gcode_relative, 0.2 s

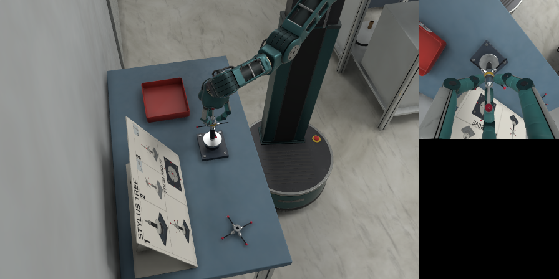R 369 -436 172, 0 0 -100, 94 35 0, 22, tips 0 -19 152, 16 9 152, -17 10 152. Base. Camera 1252 -513 1254, -59 4 -81, 6 100 1

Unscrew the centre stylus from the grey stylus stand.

G91 G1 X0.0 Y0.0 Z0.3 A0.0 B-0.1 C-2.4 S14.8
M100 (thumb) 0.0 1.5 2.0
M100 (index) 0.3 0.7 2.6
M100 (middle) -1.2 0.6 2.6
